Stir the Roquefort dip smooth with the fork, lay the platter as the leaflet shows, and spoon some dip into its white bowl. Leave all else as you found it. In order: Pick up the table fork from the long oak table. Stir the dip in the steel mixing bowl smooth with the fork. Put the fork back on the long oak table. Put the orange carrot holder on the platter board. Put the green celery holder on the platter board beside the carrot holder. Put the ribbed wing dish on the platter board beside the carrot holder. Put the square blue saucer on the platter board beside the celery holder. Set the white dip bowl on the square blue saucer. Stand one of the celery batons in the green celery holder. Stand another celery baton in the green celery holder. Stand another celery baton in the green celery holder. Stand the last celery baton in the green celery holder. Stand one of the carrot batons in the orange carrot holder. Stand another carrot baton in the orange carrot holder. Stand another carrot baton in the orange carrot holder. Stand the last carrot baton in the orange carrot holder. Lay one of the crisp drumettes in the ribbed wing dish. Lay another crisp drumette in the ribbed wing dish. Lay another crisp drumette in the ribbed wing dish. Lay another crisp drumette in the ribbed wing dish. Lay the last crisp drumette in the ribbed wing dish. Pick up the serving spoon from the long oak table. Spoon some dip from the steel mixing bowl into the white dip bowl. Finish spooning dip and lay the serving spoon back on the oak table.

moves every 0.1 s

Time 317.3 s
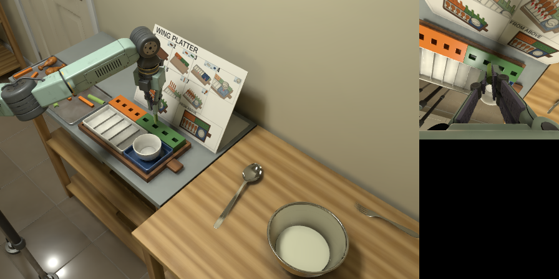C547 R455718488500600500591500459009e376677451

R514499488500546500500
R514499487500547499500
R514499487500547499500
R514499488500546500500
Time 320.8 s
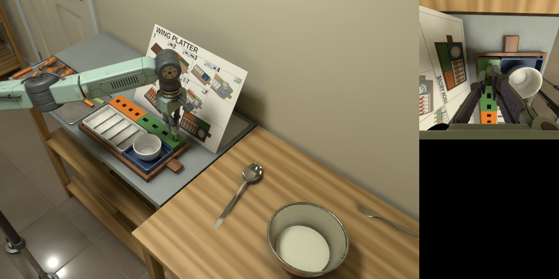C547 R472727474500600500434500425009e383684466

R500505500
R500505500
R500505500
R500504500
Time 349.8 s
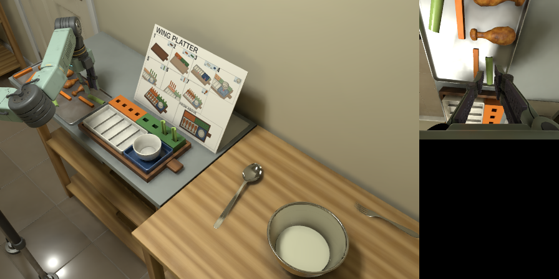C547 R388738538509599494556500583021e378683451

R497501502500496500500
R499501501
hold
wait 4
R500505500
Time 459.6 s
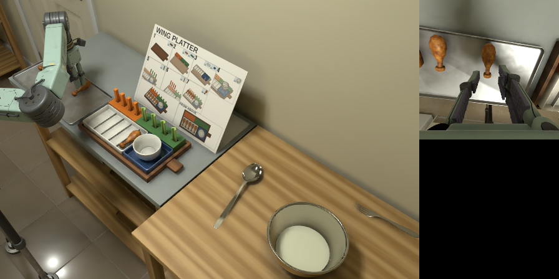C547 R373736545500600500583500444038e382689456

hold
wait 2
R500503501500501500500
R499506501500503500500
R498513501500504500500
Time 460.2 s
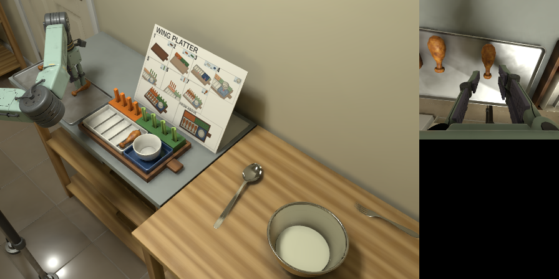C547 R373737545500600500582500443038e382689456

R499518501500504500500
R499520501500503500500
R499518500
R500513500
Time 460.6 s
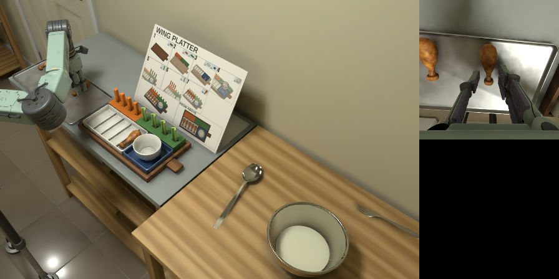C547 R372745545500600500579500439038e382692456

R500508500
hold
R500501500
hold
hold
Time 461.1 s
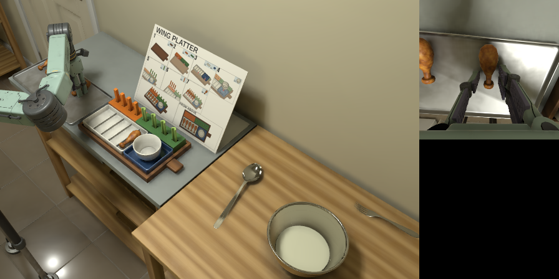C547 R372747546500600500579500439038e382693456

R500500500500500500480
hold
hold
hold
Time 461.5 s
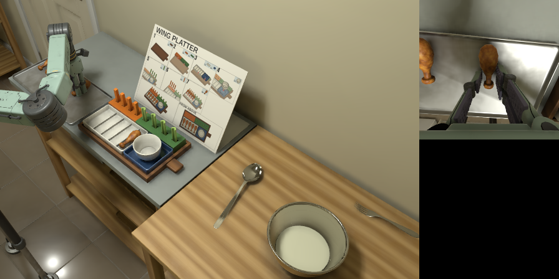C547 R372747546500600500579500439024e382693456

hold
hold
hold
hold
R500489499
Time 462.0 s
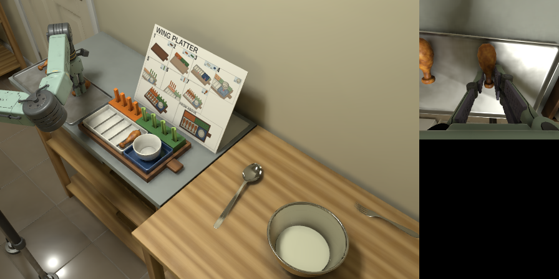C547 R372747545500600500579500439020e382693456

R503478495
R515475477500502500500
R527478457500504500500
R534483445500505500500e469493449
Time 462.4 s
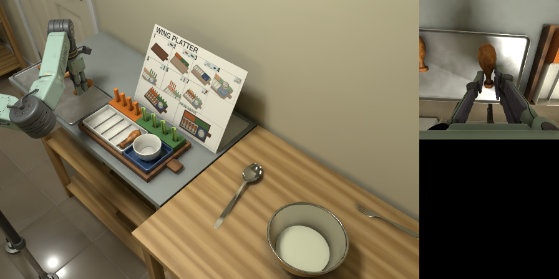C547 R380737533500600500577500436020e378690447

R535487442500504500500e465492451
R535490443500504500500e467497459
R534491444499505500500e465488465
R529494452499504500500e471487475
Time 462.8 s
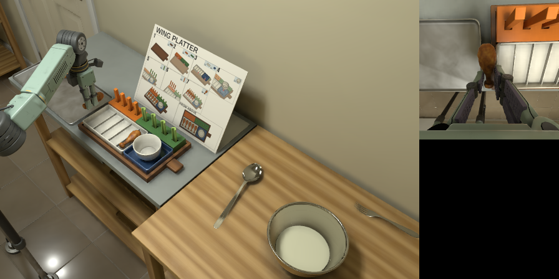C547 R395732509500600500572501431020e363687428

R523498463499503500500e480496482
R515506477
R507512490
R502510498
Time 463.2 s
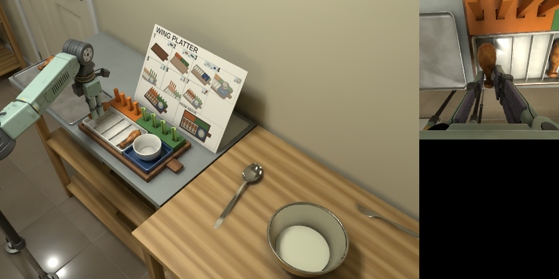C547 R400735501499600500571501430020e358688423

R500506500
hold
hold
R500500500
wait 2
R500501500
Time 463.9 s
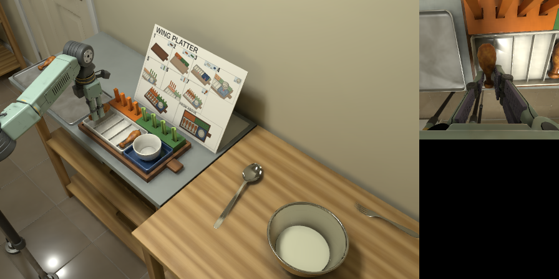C547 R400736501500600500571500430020e358688423

R500503501500501500500
R500505501
R500506501
R500506501
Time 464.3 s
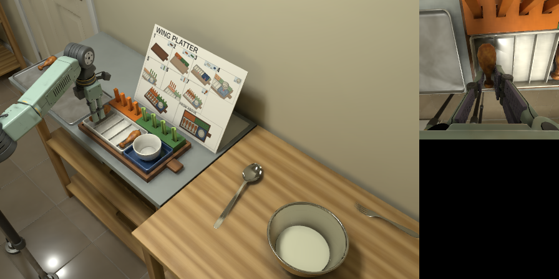C547 R400739501499600500571500429020e358689423

R500505500
R500505500
R500506500
R500506500
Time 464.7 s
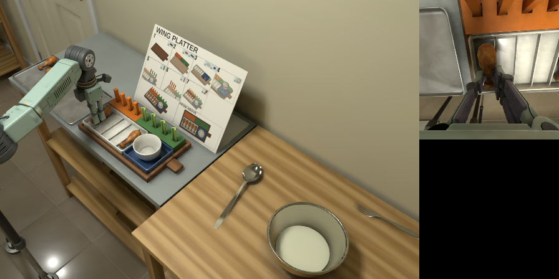C547 R400741501500600500571500429020e358690422

R500506500
R499505500
R500503500
hold
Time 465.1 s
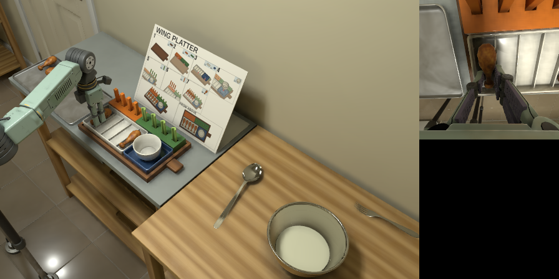C547 R400743501500600500571500429020e358691422

R500500500
hold
R500500500500500500504
hold
hold
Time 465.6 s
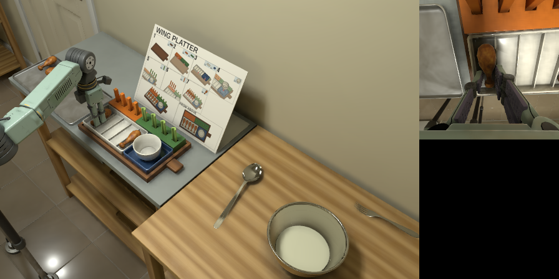C547 R400743501499600500571500429025e358691422

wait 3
R500499500
R500495500
R500490500
R500484500
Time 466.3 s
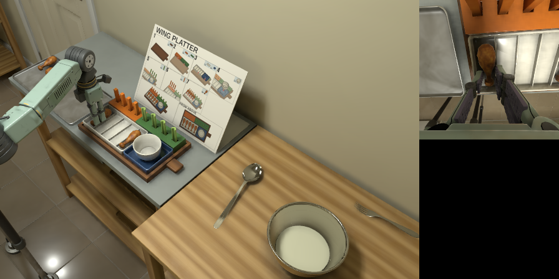C547 R400741501500600500571500429025e358690422

R500481500
R500484500
R500490500
R500495500
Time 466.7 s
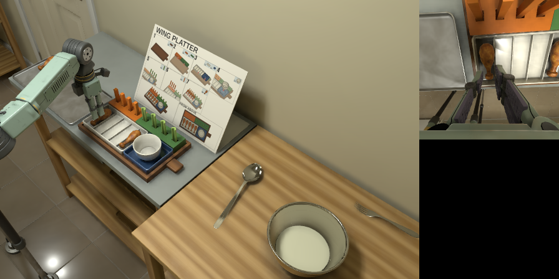C547 R400734501500600500571500429025e358687423

hold
hold
hold
R494501508501500499514
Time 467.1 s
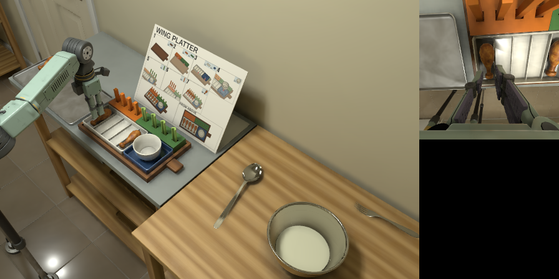C547 R400734501500600500571500429025e358687423

R487501518
R476501532500501500500
R468501542
R463502548
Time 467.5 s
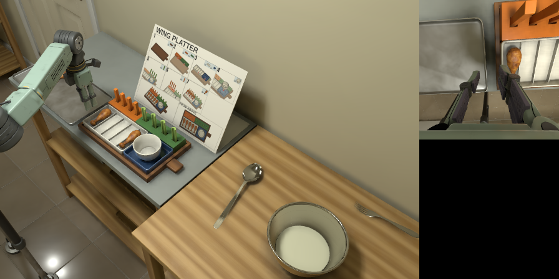C547 R389734516500600500570500429039e362684428

R462502550500501500500
R461501552
R462501551
R462502550501501501500e528500547
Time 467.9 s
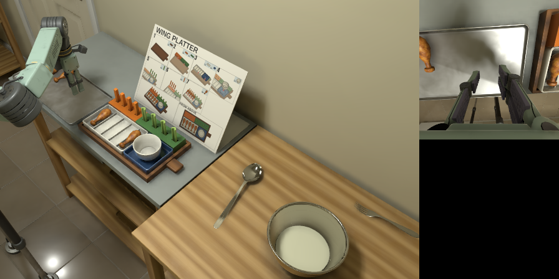C547 R372735538501600499569499428039e372677445

R461502551e529505553
R462502550e524501556
R465501547501501500500e521506557
R471501539e516509550
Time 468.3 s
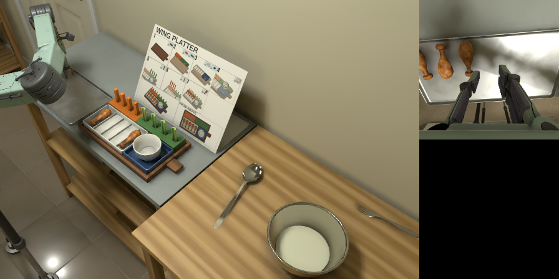C547 R356736558501600500568500427039e382678469

R478501530e508503538
R485500520
R490500513
R494500508
